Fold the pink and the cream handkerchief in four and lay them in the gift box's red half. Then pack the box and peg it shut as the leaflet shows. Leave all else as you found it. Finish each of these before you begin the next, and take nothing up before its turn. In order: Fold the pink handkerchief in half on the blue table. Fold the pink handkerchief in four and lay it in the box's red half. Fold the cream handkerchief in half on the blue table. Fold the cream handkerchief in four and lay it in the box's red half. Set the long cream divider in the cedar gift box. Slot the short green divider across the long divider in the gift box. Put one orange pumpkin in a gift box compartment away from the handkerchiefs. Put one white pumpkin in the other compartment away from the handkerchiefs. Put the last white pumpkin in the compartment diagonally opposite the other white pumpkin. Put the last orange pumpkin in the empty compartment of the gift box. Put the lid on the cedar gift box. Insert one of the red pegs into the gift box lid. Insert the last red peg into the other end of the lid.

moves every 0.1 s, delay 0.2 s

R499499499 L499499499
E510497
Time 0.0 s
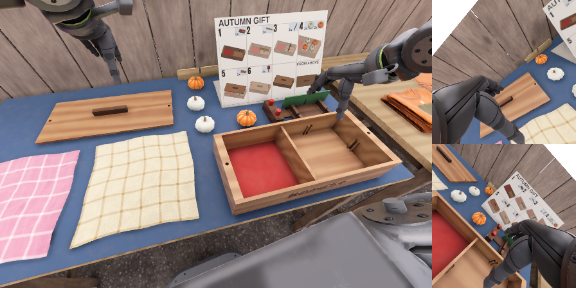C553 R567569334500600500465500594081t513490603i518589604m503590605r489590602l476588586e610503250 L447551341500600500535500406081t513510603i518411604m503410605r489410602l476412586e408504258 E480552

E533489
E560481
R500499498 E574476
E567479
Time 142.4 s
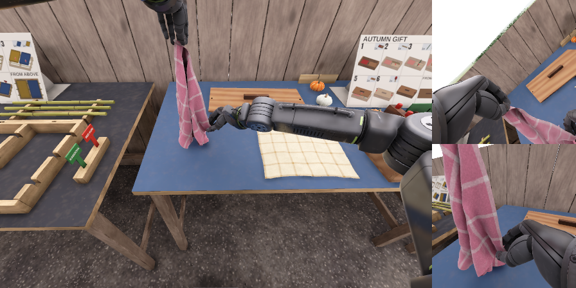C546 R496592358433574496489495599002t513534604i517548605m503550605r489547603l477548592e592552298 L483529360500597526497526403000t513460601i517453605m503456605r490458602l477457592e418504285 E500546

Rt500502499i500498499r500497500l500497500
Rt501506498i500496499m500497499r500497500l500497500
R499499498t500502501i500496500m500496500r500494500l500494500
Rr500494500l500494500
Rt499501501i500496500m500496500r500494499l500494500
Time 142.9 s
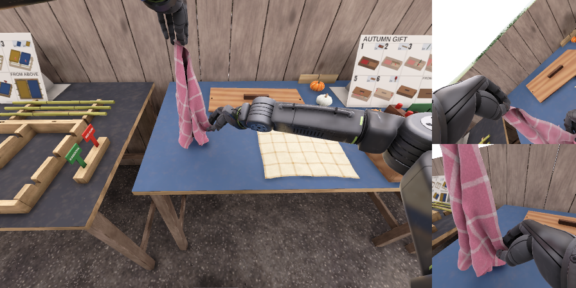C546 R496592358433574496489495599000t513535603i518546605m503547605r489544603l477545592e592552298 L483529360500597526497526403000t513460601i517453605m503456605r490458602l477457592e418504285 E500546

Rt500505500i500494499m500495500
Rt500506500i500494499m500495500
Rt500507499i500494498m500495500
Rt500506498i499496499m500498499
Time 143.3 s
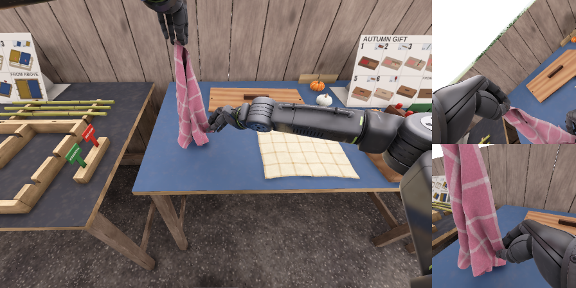C546 R496592358433574496489495599000t512533606i518544606m503543606r489538602l476539592e592552298 L483529360500597526497526403000t513460601i517453605m503456605r490458602l477457592e418504285 E500546

Rt501515495i499491497m501495498
Rt502522492i498488495m501493496
Rt503525490i498486494m501492496
hold
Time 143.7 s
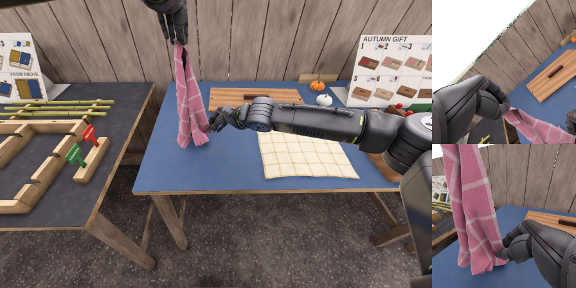C546 R496592358433574496489495599000t512534606i518544606m503543606r489538602l477539592e592552298 L483529360500597526497526403000t513460601i517453605m503456605r490458602l477457592e418504285 E500546

Rt503524491
hold
hold
hold
hold
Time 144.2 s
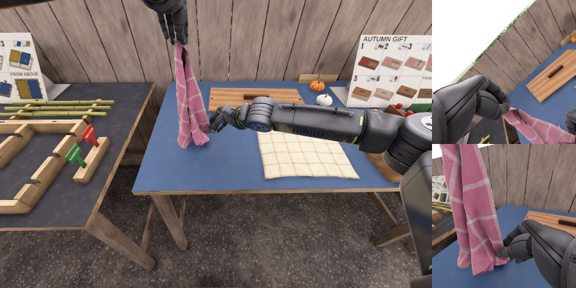C546 R496592358433574496489495599000t511535606i515545606m503544607r489538602l477539592e592552298 L483529360500597526497526403000t513460601i517453605m503456605r490458602l477457592e418504285 E500546

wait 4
R499500499
hold
hold
Lt501492497
R500499499
Lt501492496
Li500509497m500503498r500501500
Lt501492496
hold
hold
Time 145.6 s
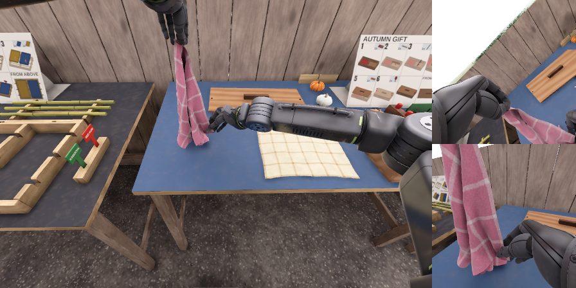C546 R496592358433574496489495599000t511535606i515545606m503544607r489538602l477539592e592552298 L483529360500597526497526403000t513459601i518453605m503456604r490459603l477457592e418504285 E500546

R501499498500500499500 L499500498
R504499498 L498500497
R507498497500500497500 L497501496
R511496496501501496500 L496501495499500500500e499497495
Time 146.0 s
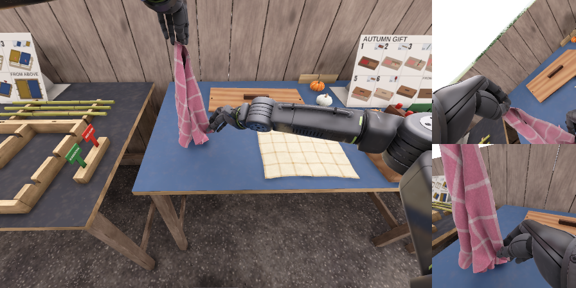C546 R496592358433574496489495599000t511535606i515545606m503544607r489538602l477539592e592552298 L482529360500597526497526403000t513459601i518454605m503456604r490459602l477457592e418504285 E500546

R514494495501501495500 L494502494e498495493
R517493494501501494500 L493503492498499500500e497495492
R519491493501501493500 L492504491e494498494
R521490493501502491500 L491504490498499500500e493500495
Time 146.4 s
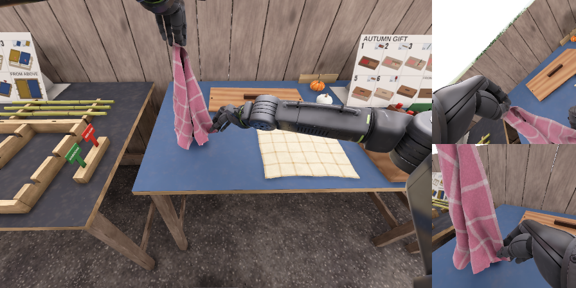C546 R500591357437577497489495599000t511535606i515545606m503544607r489538602l477539592e595549296 L481530359500597525497525403000t513459601i518454605m503456604r490459602l477457592e417502282 E500546

R521487492501502491500 L490505490498500500500
R521485492501502490500e509481492 L490505490498500500500
R520482492501502490500e508480492 L489505490498500500500
R519481491501502490500e507480492 L490505489497499500500
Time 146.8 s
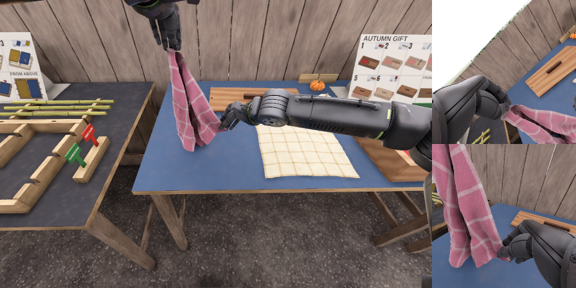C546 R508587355445583500491494599000t511535606i515545606m503544607r489538602l477539592e599544293 L478531356500597523498523403000t513459601i518454605m503457604r490459602l477457592e413502280 E500546

R519480491501502490500 L489506489
R518480491500502491500 L490506489497499500500
R516478491501501491500 L490506489
R515477491501501490500 L489505490497500500500e493499492
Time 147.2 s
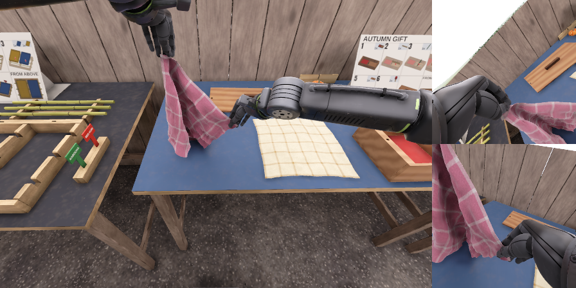C546 R515581353455589502493494600000t511535606i515545606m503544607r489538602l477539592e602537290 L474534352500598520499520402000t513459601i518454605m503457604r490459602l477457592e410503279 E500546

R513475491501502490500 L489505489e493497490
R512474490501502490500 L489505489498499500500e494496489
R510473490501502490500 L490505489498499500500
R508472490501502490500 L490505490497499500500
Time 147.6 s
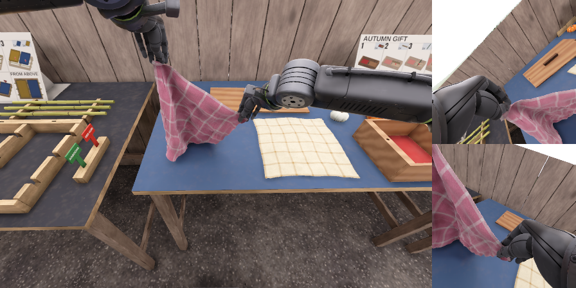C546 R521573350466594504495494600000t511535606i515545606m503544607r489538602l477539592e604531287 L470536349500599517499517401000t513459601i518454605m503457604r490459602l477457592e407503275 E500546

R506471490501502490500 L489506490
R504470490501502490500e493477496 L489506490497500500500
R502469489501502490500e491475496 L489505489
R501468489501502491500e489471494 L490505489498500500500
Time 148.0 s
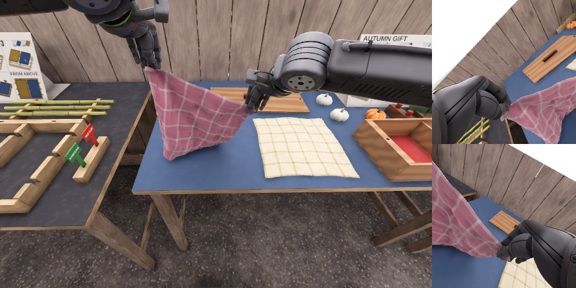C546 R524564347477597506496493600000t511535606i515545606m503544607r489538602l477539592e602524286 L467538346500599514500514401000t513459601i518454605m503457604r490459602l477457592e403503273 E500546

R499469489501501491500e486468493 L490505490498499500500
R497470490501501491500e484465491 L491505490498499500500
R496472490500502492500e482466490 L491504491498499500500
R495475491500502493500e482468489 L492504492498500500500
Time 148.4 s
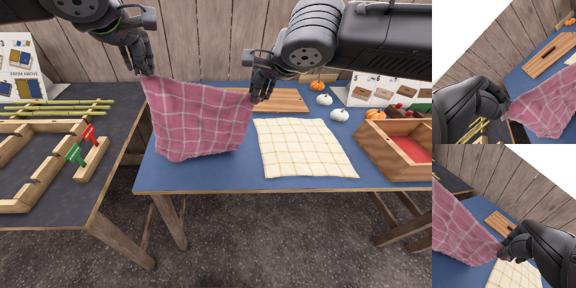C546 R524552343490599508497492600000t511535606i515545606m503544607r489538602l477539592e598513283 L463540342500599511501511401000t513459601i518454605m503457604r490459602l477457592e400505271 E500546

R495478492500501494500e483474490 L493503493
R496482493501501494500e486479492 L495503494499500500500
R497487495e489484494 L497502495
R498492496e492488495 L498501497
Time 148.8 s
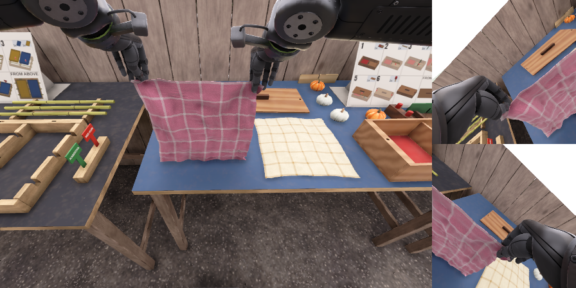C546 R523545341497600508498492600000t511535606i515545606m503544607r489538602l477539592e593504279 L460542340500600510501510400000t513459601i518454605m503457604r490459602l477457592e398507269 E500546

R499496498500500499500 L499500498
hold
hold
hold
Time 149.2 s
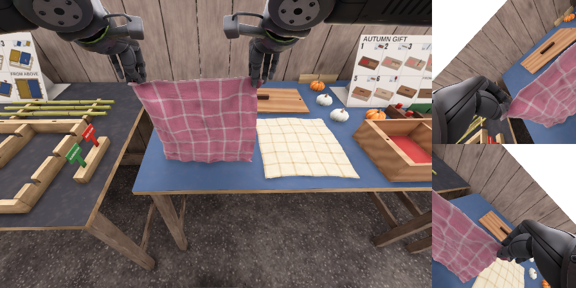C546 R522542340500600508499492600000t511535606i515545606m503544607r489538602l477539592e591500278 L460542339500600509501509400000t513459601i518454605m503457604r490459602l477457592e397507269 E500546

hold
hold
hold
hold
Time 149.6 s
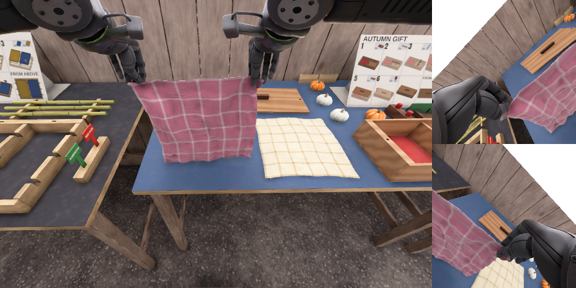C546 R522542340500600508499492600000t511535606i515545606m503544607r489538602l477539592e591500278 L460542339500600509501509400000t513459601i518454605m503457604r490459602l477457592e397507268 E500546

hold
hold
hold
hold
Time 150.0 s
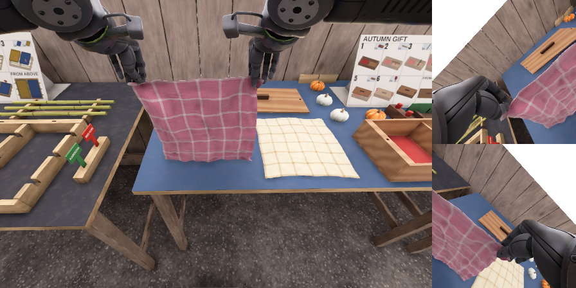C546 R522542340500600508499492600000t511535606i515545606m503544607r489538602l477539592e591500278 L460542339500600509501509400000t513459601i518454605m503457604r490459602l477457592e397507268 E500546

hold
hold
hold
hold
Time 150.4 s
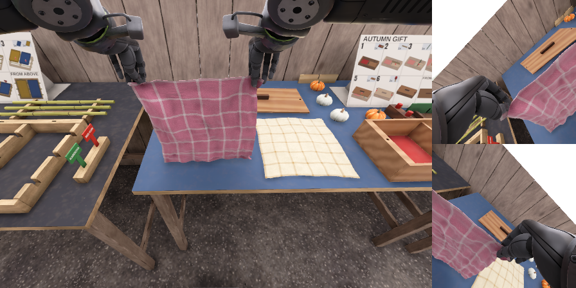C546 R522542340500600508499492600000t511535606i515545606m503544607r489538602l477539592e591500278 L460542339500600509501509400000t513459601i518454605m503457604r490459602l477457592e397507268 E500546

R500500500 L500500500
R500500502e497496498 L500501502
R500502505e495495498 L500503505
R501504508e494495499 L500504508
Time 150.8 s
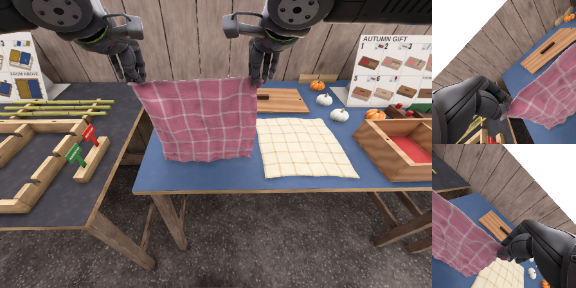C546 R522542340500600508499492600000t511535606i515545606m503544607r489538602l477539592e590500278 L460542339500600509501509400000t513459601i518454605m503457604r490459602l477457592e397507269 E500546

R500506511 L500506511
R501508514 L501507514
R501509517 L501510517
R501511518 L500511518
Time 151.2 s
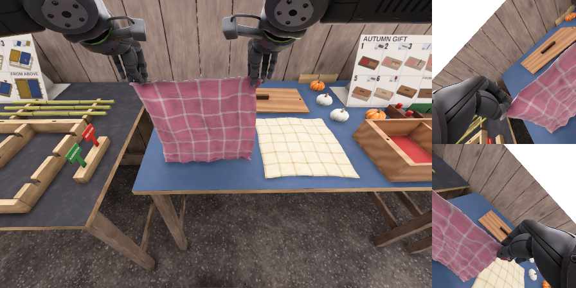C546 R522544344500600508499492600000t511535606i515545606m503544607r489538602l477539592e588499278 L460544343500600509501509400000t513459601i518454605m503457604r490459602l477457592e398508271 E500546

R500513519 L500513519
R500514520 L500514519500500500500
R500515520 L500515520
R500515520 L500515520e509504513
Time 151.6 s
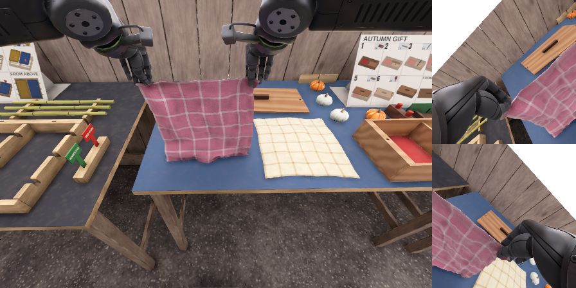C546 R522549351500600508499492600000t511535606i515545606m503544607r489538602l477539592e586502282 L460549350500600509501509400000t513459601i518454605m503457604r490459602l477457592e400509275 E500546

R500516519 L500516519
R500517518 L500517518
R500518518 L500518518
R501518518 L500518517
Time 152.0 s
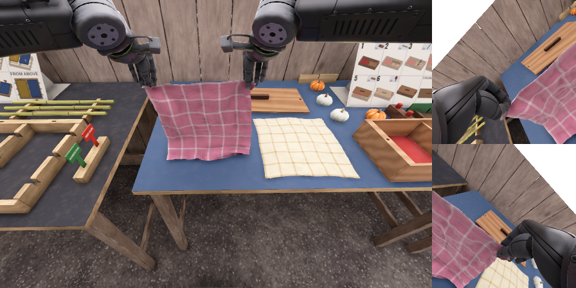C546 R522554358500600508499492600000t511535606i515545606m503544607r489538602l477539592e584506287 L460554357500600508501508400000t513459601i518454605m503457604r490459602l477457592e403511279 E500546

R501518518 L500518517
R500518517 L500518517
R500518517 L500518517
R500518517 L500519517
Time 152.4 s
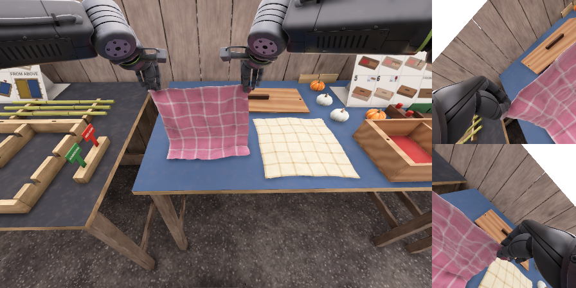C546 R522560364500600508499492600000t511535606i515545606m503544607r489538602l477539592e582510291 L459561363500600509501509400000t513459601i518454605m503457604r490459602l477457592e405514284 E500546

R500519517 L500519517
R500519517501500500500 L500518517500500500500e511508513
R501518517 L500518517
R501518517 L500518517
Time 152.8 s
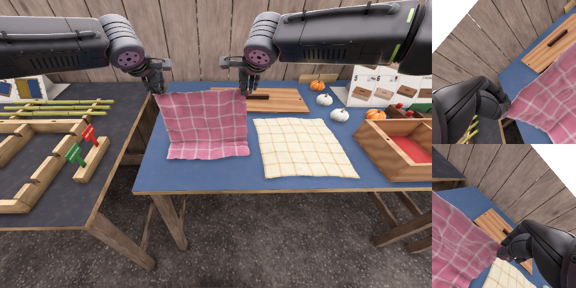C546 R522567371500600508499492600000t511535606i515545606m503544607r489538602l477539592e579515295 L459568370500600508501508400000t513459601i518454605m503457604r490459602l477457592e408518288 E500546

R500518516 L500518516
R500517515 L500517516
R500516514 L499516514
R501514513 L500514512
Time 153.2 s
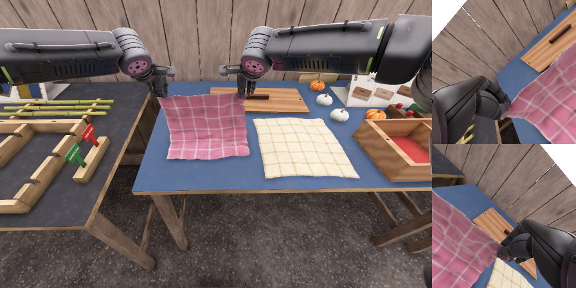C546 R522574377500600508499492600000t511535606i515545606m503544607r489538602l477539592e576519298 L459574376500600508501508400000t513459601i518454605m503457604r490459602l477457592e411521292 E500546

R501512511 L500512510
R501510508 L500509508
R500506505 L500507506
R500504503 L500504503
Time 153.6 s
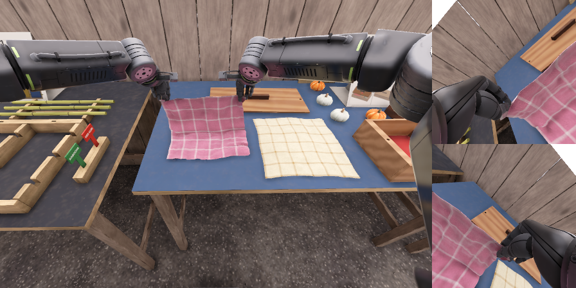C546 R522579382500600508499492600000t511535606i515545606m503544607r489538602l477539592e574523300 L459579381500600508501508400000t513459601i518454605m503457604r490459602l477457592e413524294 E500546

L500501501
hold
R501499499
hold
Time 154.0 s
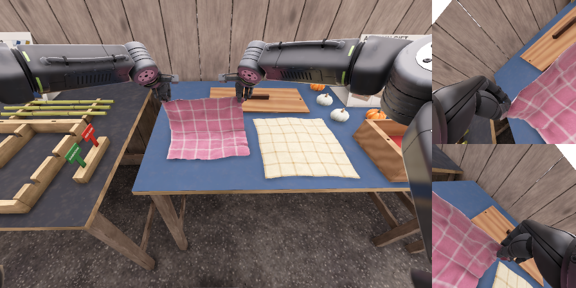C546 R522581383500600509499491600000t511535606i515545606m503544607r489538602l477539592e573524301 L459581382500600508501508400000t513459601i518454605m503457604r490459602l477457592e414525295 E500546

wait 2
R501500497 L501500497
R501500495501501500500e500498499 L501500495501499501500
R501500491502500500500e503495497 L501501491502499501500
R501501488503500500500e506495496 L501501487503500501500
R502503483504500501500e510495495 L502502483504500500500e492495493
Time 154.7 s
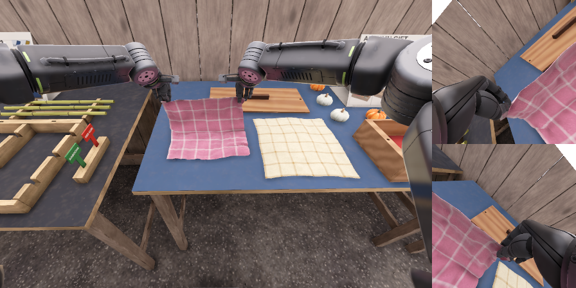C546 R522581383500600509499491600000t511535606i515545606m503544607r489538602l477539592e574523300 L459581382499600509501509400000t513459601i518454605m503457604r490459602l477457592e414525295 E500546

R502504480504500501500e512495494 L503502480504500500500e491495492
R503505478505499501500e513495493 L503504477505499500500e490496492
R503506476505499500500 L504505475505500500500
R503508475506499500500 L503507474505500500500
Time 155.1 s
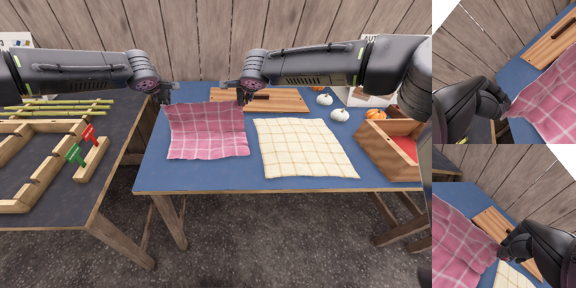C546 R523582376499599515499485599000t511535606i515545606m503544607r489538602l477539592e578521298 L460582375499599515502515401000t513459601i518454605m503457604r490459602l477457592e410523292 E500546

R503509475506500500500 L503508474506500500500
R503511476506500500500 L503510474506499500500
R503512476505500500500 L503511475506499500500
R503514477505499500500 L503513476506499500500e492506497
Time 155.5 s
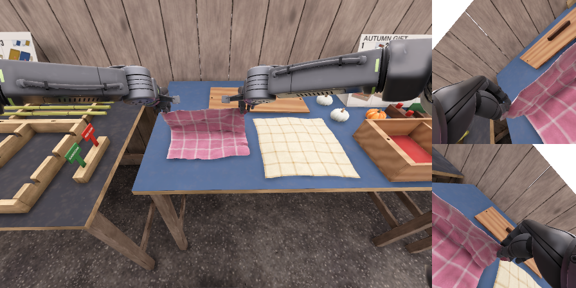C546 R523585369499598522499478598000t511535606i515545606m503544607r489538602l477539592e584520296 L461584368499598521502521402000t513459601i518454605m503457604r490459602l477457592e405524289 E500546

R503515478505499500500 L503514476506499500500e493508498
R502517479506499500500 L503516477505500500500e493515500
R502518480506499500500 L503518479505500501500e491523501
R502518481506500501500 L502519481506500500500
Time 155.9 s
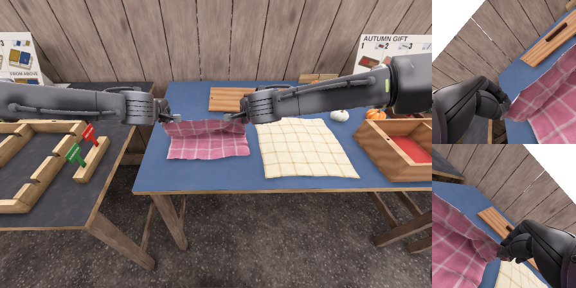C546 R524590362499596528498472596000t511535606i515545606m503544607r489538602l477539592e588523295 L462589360499596528503528404000t513459601i518454605m503457604r490459602l477457592e402527288 E500546

R502520483506500500500e511525503 L502520482506499500500
R502520484506500500500 L502521483506499500500
R502522485506499500500 L503521484506499500500
R501522487506499501500 L502522486506500500500
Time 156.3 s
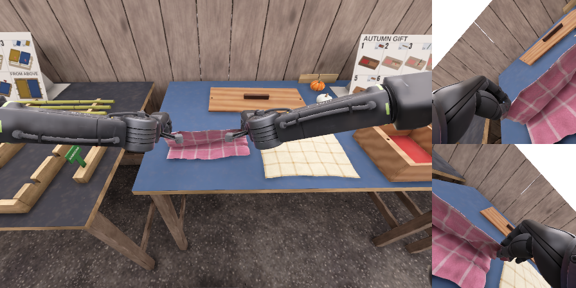C546 R525596356499594535497465594000t511535606i515544606m503544607r489538602l477539592e591531296 L462596354498594535504535406000t513459601i518454605m503457604r490459602l477457592e399535288 E500546

R501522488506499500500 L501523487506500500500
R501521490505500500500 L501522489505500500500e502516505
R501520491 L501521491e506515506
R501517493502500500500 L501518493502500500500e505512505
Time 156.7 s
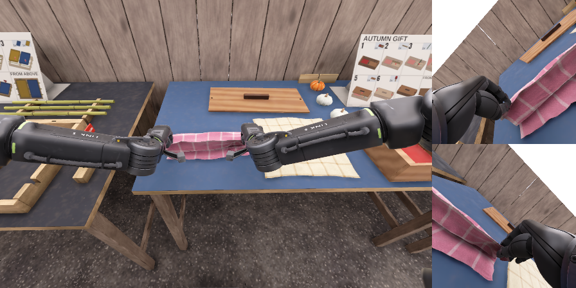C546 R525605352498591542497457590000t511535606i515544606m503544607r489538602l477539592e592538297 L463605349498591542504542409000t513459601i518454605m503457604r490459602l477457592e399541290 E500546

R501514494 L500515494e505511504
R500509496 L500510496
R500507497 L500506497
L500503498
